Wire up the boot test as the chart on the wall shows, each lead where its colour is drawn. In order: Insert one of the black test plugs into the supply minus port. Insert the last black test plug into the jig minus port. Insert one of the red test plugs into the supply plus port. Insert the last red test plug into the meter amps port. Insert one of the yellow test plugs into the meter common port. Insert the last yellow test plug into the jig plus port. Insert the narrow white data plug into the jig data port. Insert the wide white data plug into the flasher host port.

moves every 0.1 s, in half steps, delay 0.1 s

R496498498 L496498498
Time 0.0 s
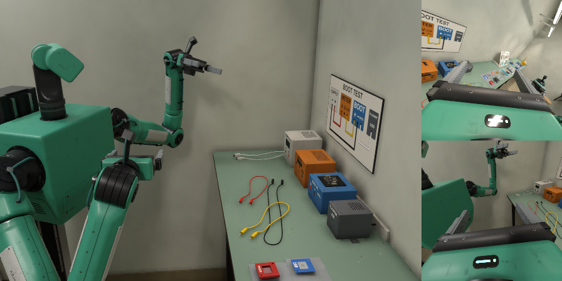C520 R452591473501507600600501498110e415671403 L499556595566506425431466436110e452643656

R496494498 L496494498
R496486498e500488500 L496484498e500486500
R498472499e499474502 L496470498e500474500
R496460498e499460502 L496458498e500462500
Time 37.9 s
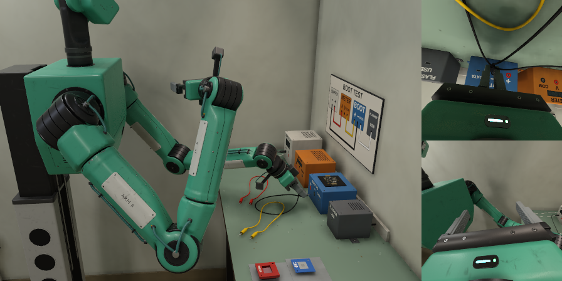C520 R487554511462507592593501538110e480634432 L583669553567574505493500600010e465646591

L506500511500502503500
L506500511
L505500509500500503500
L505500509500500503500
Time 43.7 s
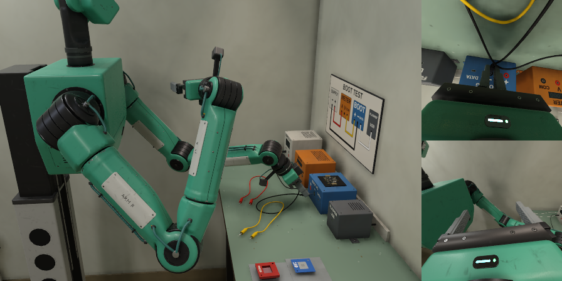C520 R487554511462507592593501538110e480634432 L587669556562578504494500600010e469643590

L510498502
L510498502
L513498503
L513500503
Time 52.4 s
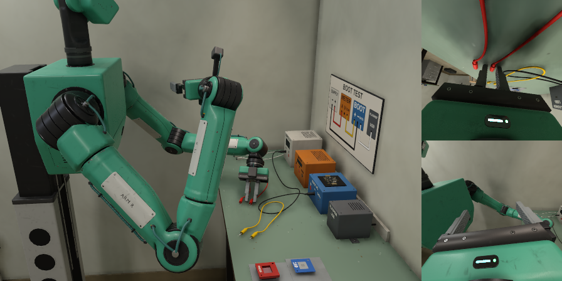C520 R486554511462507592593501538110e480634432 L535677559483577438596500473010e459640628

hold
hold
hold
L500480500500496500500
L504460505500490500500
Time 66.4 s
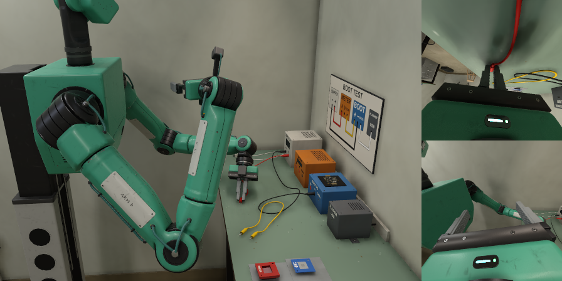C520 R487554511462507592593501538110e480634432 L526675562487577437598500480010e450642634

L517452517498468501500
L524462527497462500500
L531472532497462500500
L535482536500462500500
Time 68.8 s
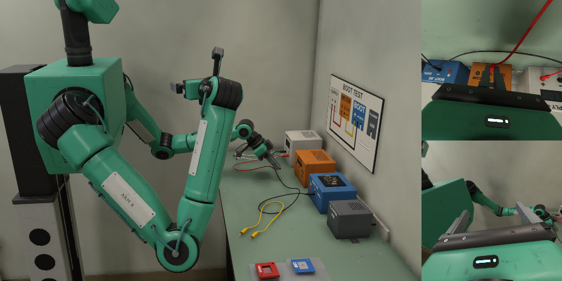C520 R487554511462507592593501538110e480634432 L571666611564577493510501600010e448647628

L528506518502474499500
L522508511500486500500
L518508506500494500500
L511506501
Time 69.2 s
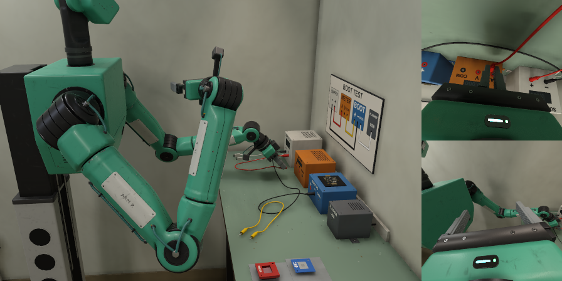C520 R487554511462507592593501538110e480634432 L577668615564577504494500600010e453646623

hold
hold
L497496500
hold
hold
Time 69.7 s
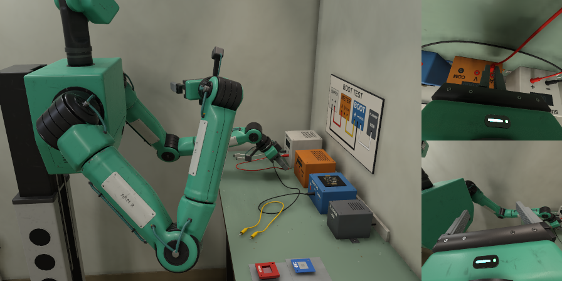C520 R487554511462507592593501538110e480634432 L578669615564577504493500600010e453646623

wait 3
L500496503
L504496505
L506496508
L508496506
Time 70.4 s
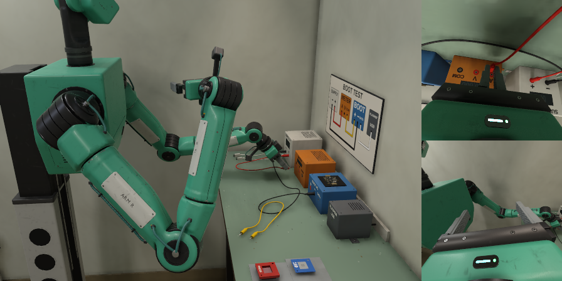C520 R487554511462507592593501538110e480634432 L579669616564577504494500600010e454646623

L508494506
L508494506
L507496505
L507498502
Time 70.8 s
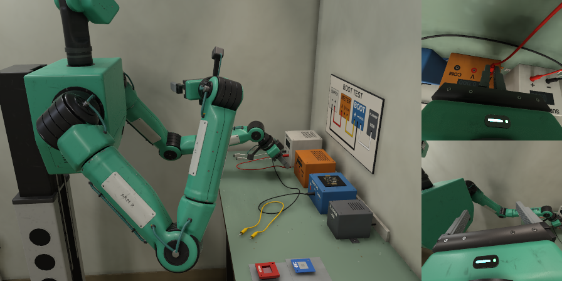C520 R487554511462507592593501538110e480634432 L581668617564577504493500600010e456644623

L510498500
L510496500
L510496500
L508498501
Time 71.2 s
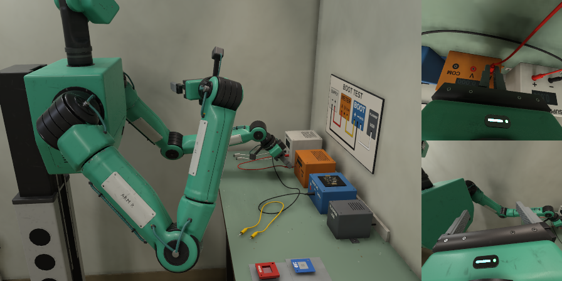C520 R487554511462507592593501538110e480634432 L584668617564577504494500600010e458643622

L510498502
L511498501
L513498503
L513498503
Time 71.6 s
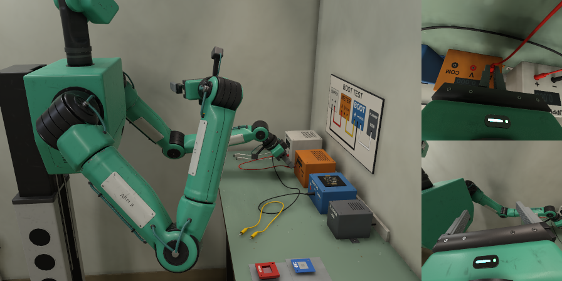C520 R486554511462507592593501538110e480634432 L585668617564577504494500600010e460642622

L515498503
L518498503
L518498503
L521498504
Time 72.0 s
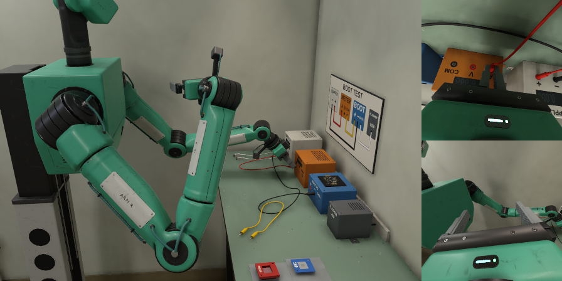C520 R486554511462507592593501538110e480634432 L587668617563578504494501600010e462641621

L527498504
L503502500500500500500
L503500503501500494500
L501500502501500494500
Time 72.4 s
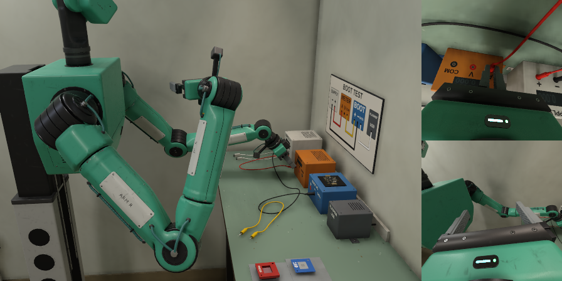C520 R487554511462507592593501538110e480634432 L587668617563578504494501600010e461641621

hold
hold
hold
L501498502502498496500
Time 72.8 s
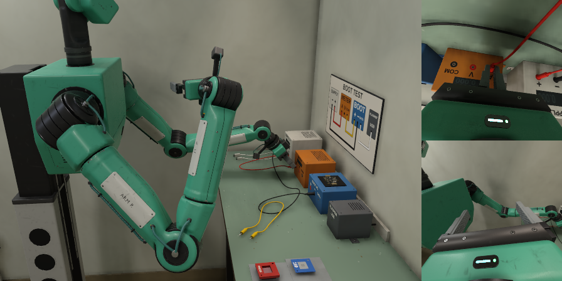C520 R486554511462507592593501538110e480634432 L587668617563578504494501600010e461641621

L498498501
L498498501500500497500
hold
hold
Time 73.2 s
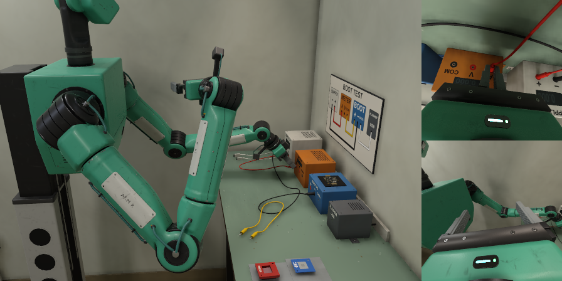C520 R487554511462507592593501538110e480634432 L587668617564577504493500600010e460642621

hold
L498498501500500500518
hold
hold
hold
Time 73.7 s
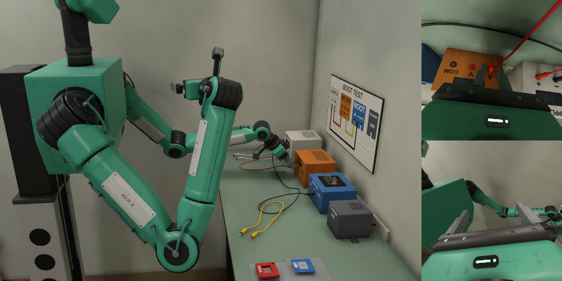C520 R487554511462507592593501538110e480634432 L587668618564577504493500600028e461642622

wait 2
L494494499
L483476495
L471458490499504498500
L463452473502516499500
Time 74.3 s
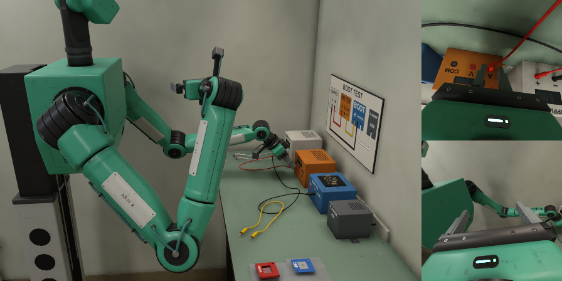C520 R487554511462507592593501538110e480634432 L585665617564577504494500600028e459643623

L460458458502530499500
L464470439500538500500
L466482433500540500500
L468490426500540500500
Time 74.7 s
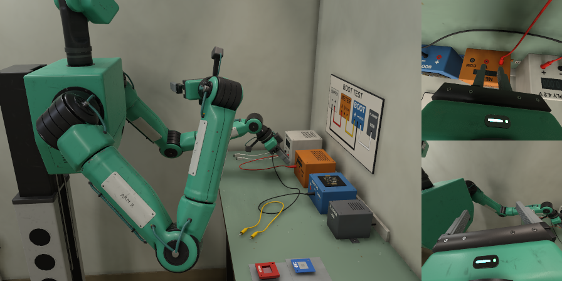C520 R486554511462507592593501538110e480634432 L577658607564576490515500599028e455643627

L468496426500540500500
L468498426500540500500
L468498426500540500500
L469498427500538500500
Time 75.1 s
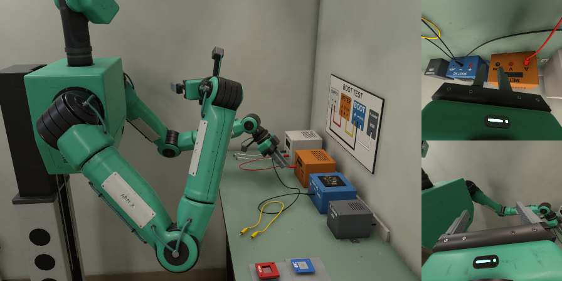C520 R487554511462507592593501538110e480634432 L571657591558576472543500590028e454643628

L471498426500540500500
L469498424500540500500
L469498427500540500500
L467498428500538500500
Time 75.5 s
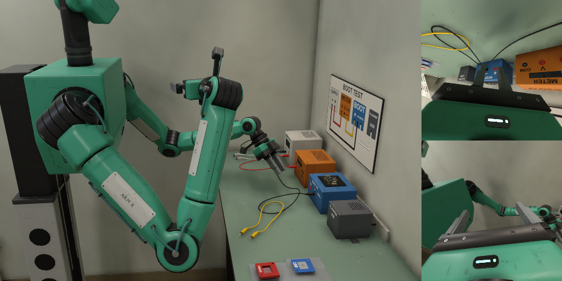C520 R487554511462507592593501538110e480634432 L565657576548576457567500574028e455643627

L467500428499538498500
L466500427499540498500
L466498427500540500500
L466498427500540500500
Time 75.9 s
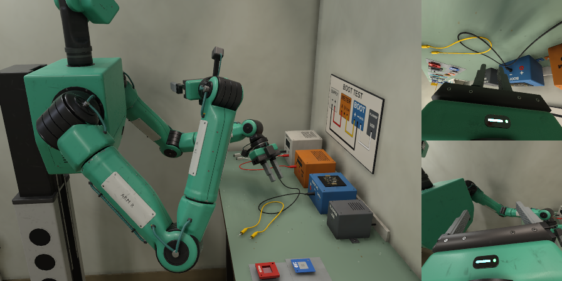C520 R487554511462507592593501538110e480634432 L559658561534576445585500552028e459642624

L466498430500540500500
L465500428502540499500
L466498430502538499500
L467500431500538500500
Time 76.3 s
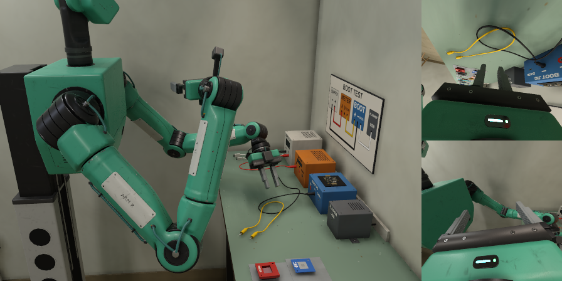C520 R487554511462507592593501538110e480634432 L552658545517576437597499526028e464641619

L464500431500540500500e529492456
L466498433500540500500
L466498433500538500500
L466498433500538500500
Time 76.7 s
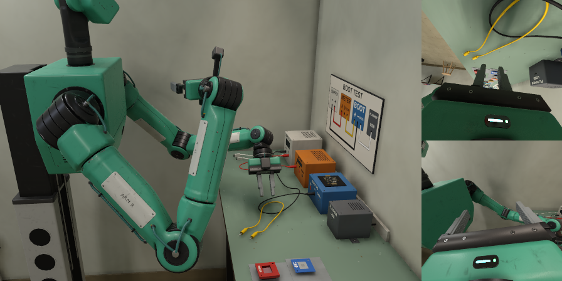C520 R487554511462507592593501538110e480634432 L545658531498576435600499497028e469639610

L463500432502540499500
L464502434502540499500
L467506437501538502500
L468514438501538502500
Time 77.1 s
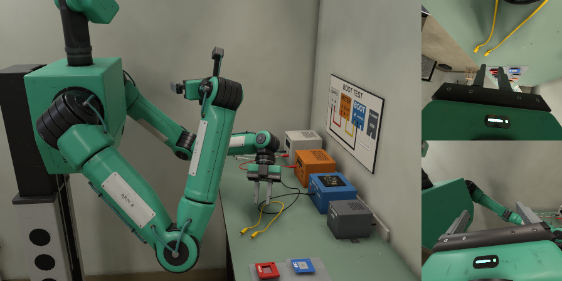C520 R487554511462507592593501538110e480634432 L538659516480576438595499469028e476635600

L469524446500538500500
L476534461500534500500
L484538477502528499500
L492536491502518499500
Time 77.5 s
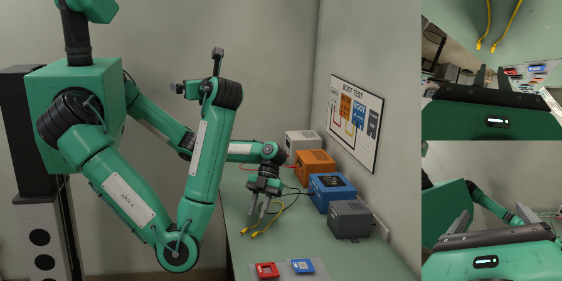C520 R487554511462507592593501538110e480634432 L533665506464576445584500445028e479632590

L496530498500508500500
L497516503
L497504503499500498500
hold
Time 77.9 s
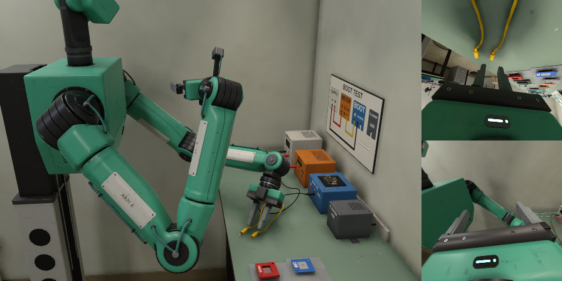C520 R487554511462507592593501538110e480634432 L533670505461576448580500440028e479632588

hold
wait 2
L498498504
hold
hold
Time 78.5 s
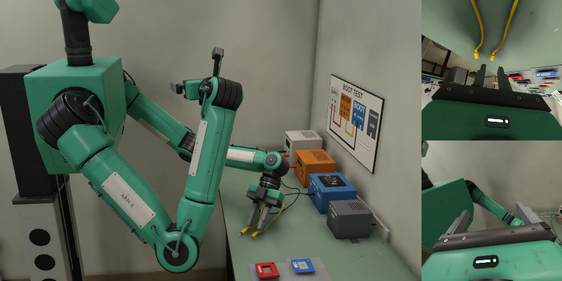C520 R487554511462507592593501538110e480634432 L533670505461576447580499440028e479632588

hold
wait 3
L497512503501498502500
L497526505501496502500
L498530504
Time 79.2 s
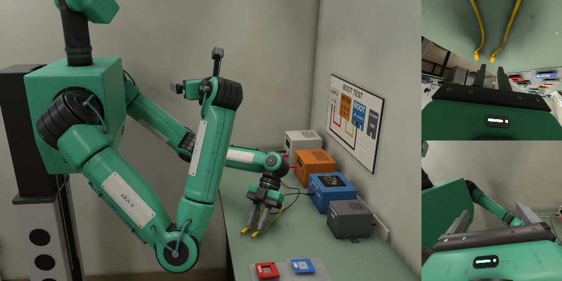C520 R487554511462507592593501538110e480634432 L532673506461576447581501441028e479633588

L500524503
L498516501
L497510503
hold
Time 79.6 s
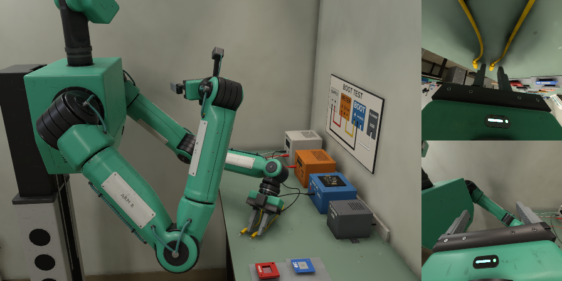C520 R487554511462507592593501538110e480634432 L533677506461576447581501442028e478634588

hold
L498498501500500500472
hold
hold
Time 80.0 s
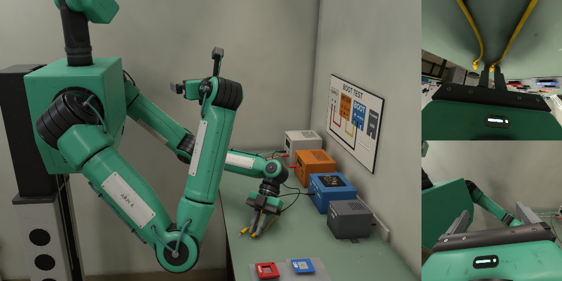C520 R487554511462507592593501538110e480634432 L533677506461576447581501442009e478634587

hold
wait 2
L498478504499496498500
L499458506499490498500
L507450515498478501500
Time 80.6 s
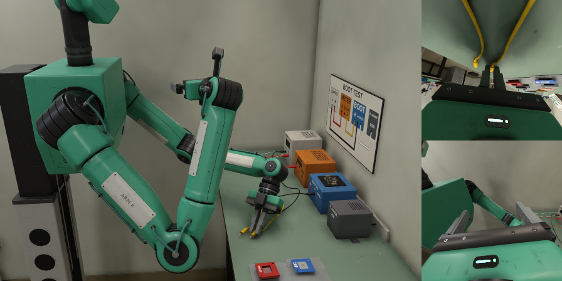C520 R487554511462507592593501538110e480634432 L533673506464576446583500444009e477634590

L513456525498468501500
L522466539498462501500
L524474545497462500500
L525484549497460500500
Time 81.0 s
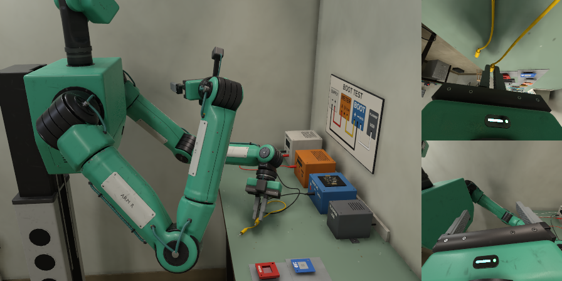C520 R487554511462507592593501538110e480634432 L537666513478575438594500467009e473638598

L526490551500462500500
L527496553500462500500
L527498553499462498500
L525500552497462500500
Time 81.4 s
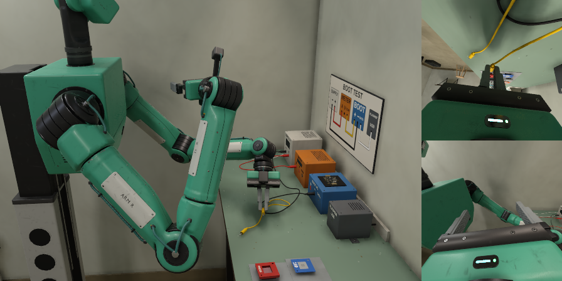C520 R487554511462507592593501538110e480634432 L543665524497576435600500495009e467641607

L526498554498462501500
L526498554500460500500
L527498553500460500500
L527500555499460498500
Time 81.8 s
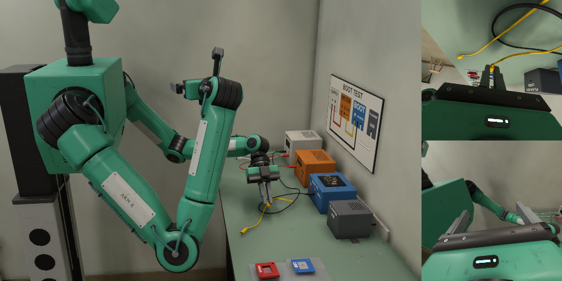C520 R487554511462507592593501538110e480634432 L549665535515576436597500523009e462644613

L527498555499462498500
L527498555500462500500
L527498555500462500500
L524500555500462500500
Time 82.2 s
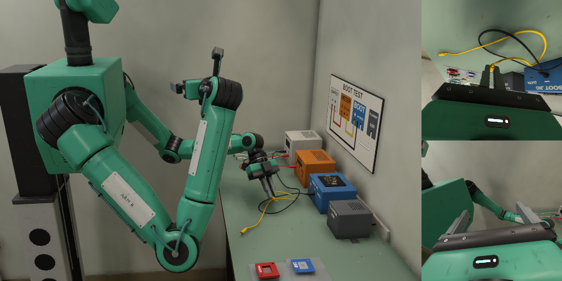C520 R487554511462507592593501538110e480634432 L555665547532575443587500549009e457646617

L526498557499460498500
L526498557499460498500
L526498557500462500500
L524500558500462500500
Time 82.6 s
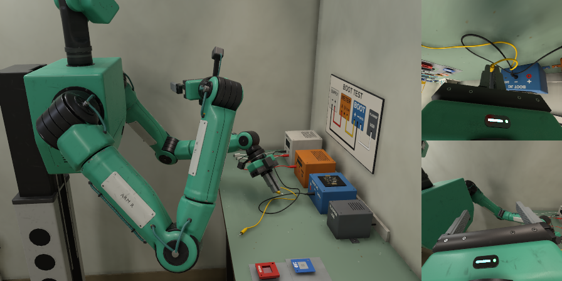C520 R487554511462507592593501538110e480634432 L560665559548575454569500572009e453648619

L524500558500462500500
L524498558500460500500
L524496558500460500500
L524498558500460500500
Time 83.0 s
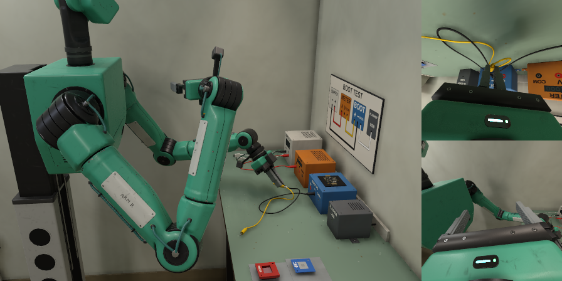C520 R487554511462507592593501538110e480634432 L566666571558575470546500589009e450649618

L524500558500462500500
L524502558500462500500
L526502557500460500500
L527504553500460500500
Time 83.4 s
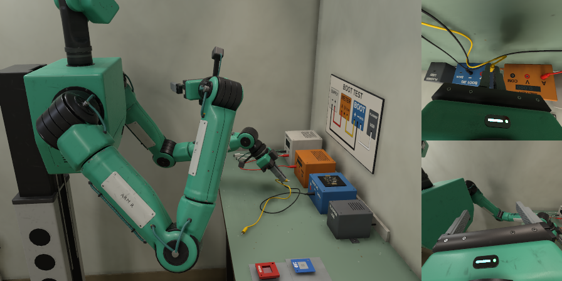C520 R487554511462507592593501538110e480634432 L571666583564575487520500598009e451650615

L529504551500462500500
L528506541502468499500
L526508528502474499500
L523508515500486500500
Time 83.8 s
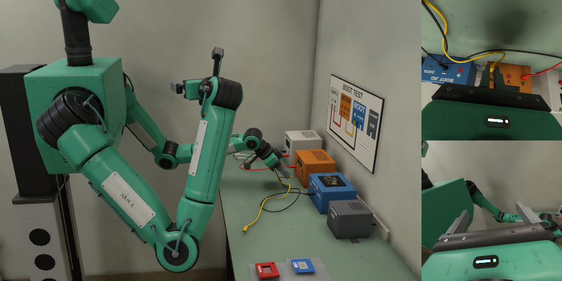C520 R487554511462507592593501538110e480634432 L577668592566575503496500600009e454650610

L519508508500494500500
L511504504
hold
L499498498
